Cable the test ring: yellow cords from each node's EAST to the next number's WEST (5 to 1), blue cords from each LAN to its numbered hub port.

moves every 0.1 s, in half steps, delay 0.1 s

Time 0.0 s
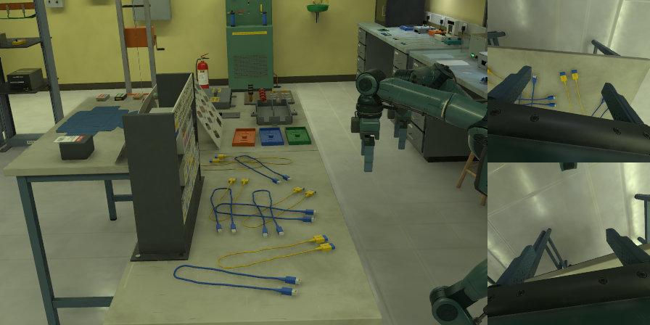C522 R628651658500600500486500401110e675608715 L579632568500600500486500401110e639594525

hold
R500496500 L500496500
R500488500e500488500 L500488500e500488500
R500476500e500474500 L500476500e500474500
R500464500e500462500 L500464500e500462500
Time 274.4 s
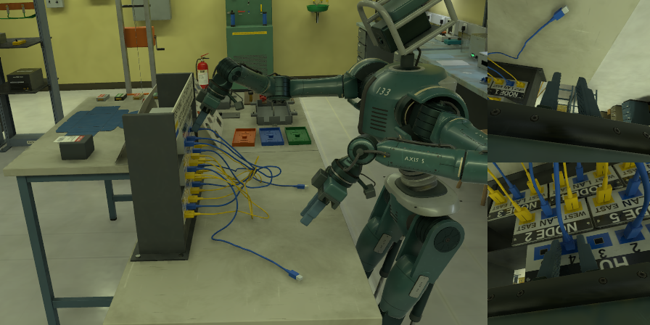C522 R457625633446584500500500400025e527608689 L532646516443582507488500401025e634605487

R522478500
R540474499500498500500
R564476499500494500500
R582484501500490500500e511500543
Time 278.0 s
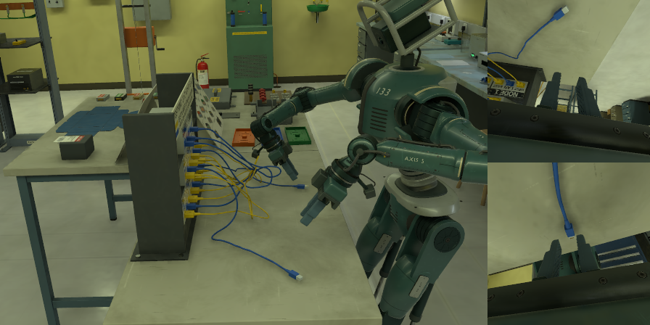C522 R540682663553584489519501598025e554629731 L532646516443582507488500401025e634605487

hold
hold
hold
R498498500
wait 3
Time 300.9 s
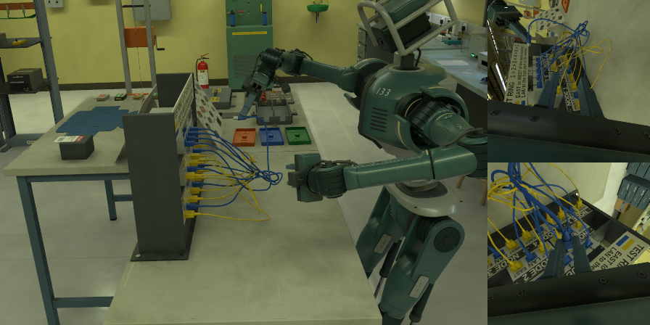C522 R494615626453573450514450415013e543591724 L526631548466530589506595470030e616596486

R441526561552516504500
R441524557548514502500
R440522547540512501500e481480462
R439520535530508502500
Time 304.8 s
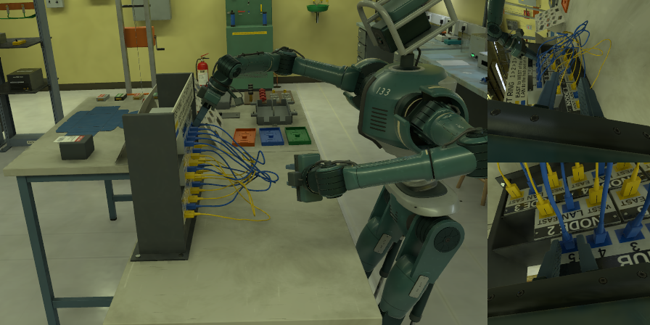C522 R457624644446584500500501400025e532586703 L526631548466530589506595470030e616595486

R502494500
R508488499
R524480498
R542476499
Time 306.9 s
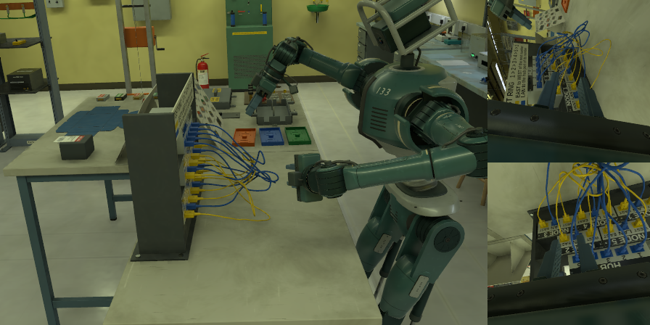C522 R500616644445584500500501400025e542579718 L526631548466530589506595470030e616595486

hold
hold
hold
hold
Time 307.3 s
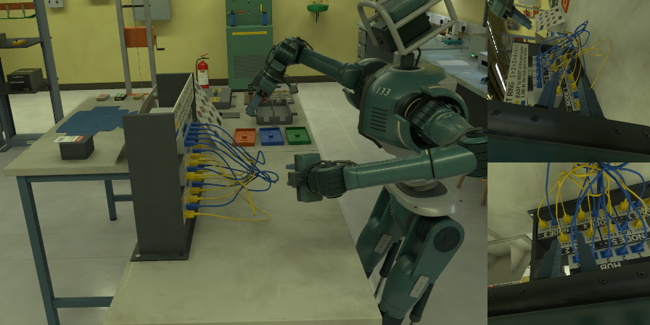C522 R500616644445584500500501400025e542580718 L526631548466530589506595470030e616595486

hold
hold
hold
hold
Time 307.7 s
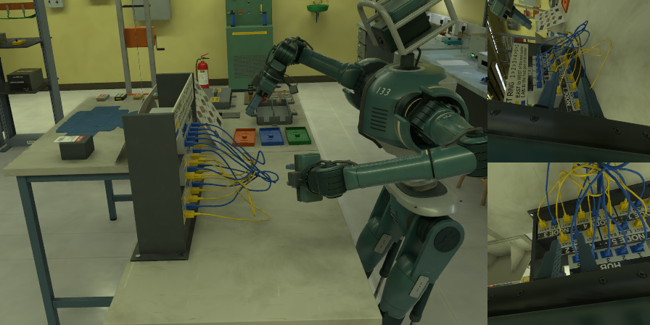C522 R500616644445584500500501400025e542580718 L526631548466530589506595470030e616595486

done
